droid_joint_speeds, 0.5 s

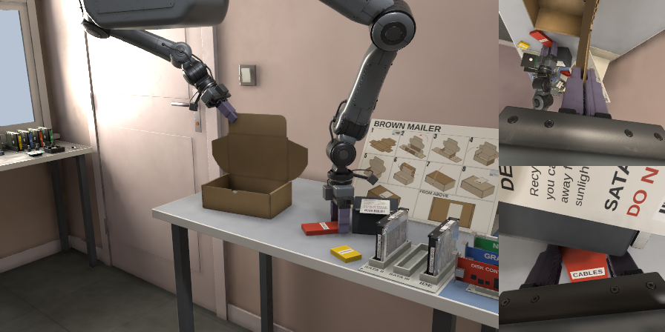R joints 51 48 -120 84 -28 -19 -5, 290 -346 816, 0 0 -100, -81 -59 0, 57. L joints 65 48 -99 102 -32 9 46, 431 73 1078, 1 -71 -71, 100 0 1, 6. Torso joints 671. Base. Camera -906 -747 1307, 84 48 -25, 49 -87 -3

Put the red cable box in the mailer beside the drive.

[0.15, 0.27, 0.12, 0.42, -0.25, -0.15, 0.48, 0.41, -0.24, 0.22, -0.07, 0.37, 0.60, -0.56, -0.66, 0.93, -0.002, 0.000, 0.000, 0.000]
